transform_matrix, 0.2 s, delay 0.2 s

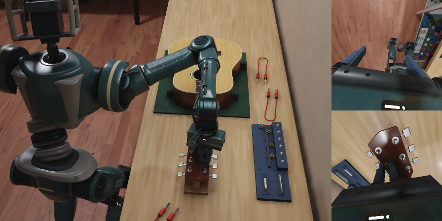R -87 -557 110, 0 0 -100, 11 99 0, 12. L 308 281 344, 0 0 -100, 0 -100 0, 110. Base. Camera -1027 -720 1119, 73 23 -65, 28 -96 -2
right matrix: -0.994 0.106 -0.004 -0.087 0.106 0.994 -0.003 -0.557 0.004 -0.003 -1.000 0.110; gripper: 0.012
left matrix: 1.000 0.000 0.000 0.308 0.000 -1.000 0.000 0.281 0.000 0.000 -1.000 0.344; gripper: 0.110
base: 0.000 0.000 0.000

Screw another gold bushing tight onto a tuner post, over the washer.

right matrix: -0.682 0.731 -0.005 -0.087 0.731 0.682 -0.004 -0.558 0.001 -0.006 -1.000 0.110; gripper: 0.000
left matrix: 1.000 0.001 0.000 0.308 0.001 -1.000 0.000 0.281 0.000 0.000 -1.000 0.344
